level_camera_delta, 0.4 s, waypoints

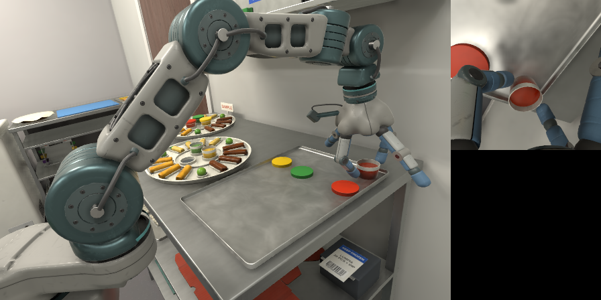R 286 286 527, 19 98 6, 93 -20 32, 52, tips 0 -36 158, 124 0 139, 0 36 158, -124 0 138. Base. Camera 320, -5 37 93, 99 14 0

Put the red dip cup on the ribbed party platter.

R500500498500500500476t500508500i500500500m500490500r501500500 B500500500
